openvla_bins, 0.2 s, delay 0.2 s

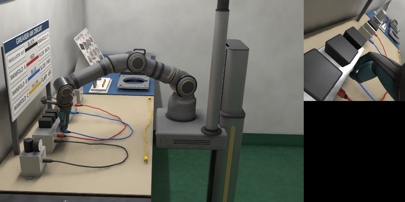R -381 118 1584, -10 99 11, 1 -11 99, 2, tips 10 34 102, 19 48 105, 5 50 104. Base. Camera 1558, 3 -93 -35

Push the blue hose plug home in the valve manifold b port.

128 128 128 128 128 128 83 130 121 129 129 135 129 128 131 129 128 128 128
